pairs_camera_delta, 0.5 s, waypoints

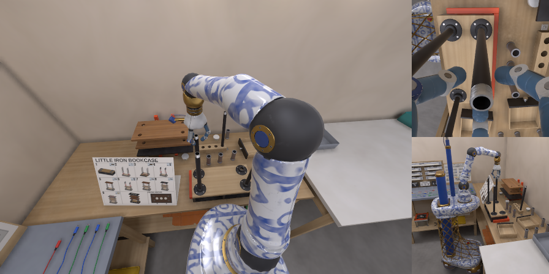R -43 8 624, -1 70 71, 42 -64 64, 35, tips 0 -25 147, 22 13 147, -22 13 146. Base. Head -6 46. Camera 1609, 0 -70 -72

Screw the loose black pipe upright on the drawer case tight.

position x=+0 y=+0 z=+0 rotation rx=+0.2 ry=-42.3 rz=-42.8 thumb thumb_x=+0 thumb_y=-1 thumb_z=+0 index index_x=+0 index_y=+0 index_z=+0 middle middle_x=+0 middle_y=-1 middle_z=+0 | base forward=+0 left=+0 turn_left=+0.0
